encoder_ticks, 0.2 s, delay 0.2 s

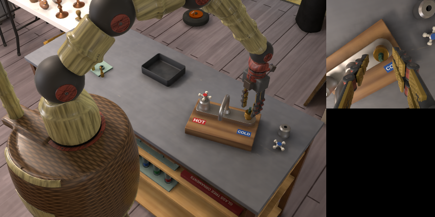R joints 31 49 29 66 0 36 169, 614 -348 127, 0 0 -100, -34 -94 0, 50. Torso joints 431. Base. Camera -399 -636 1178, 57 40 -72, 54 -84 -4
2400,2602,2379,2796,2052,2461,3970,50,431,0,0,2048

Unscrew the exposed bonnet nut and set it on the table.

2399,2630,2385,2780,2049,2439,3973,26,431,0,0,2048
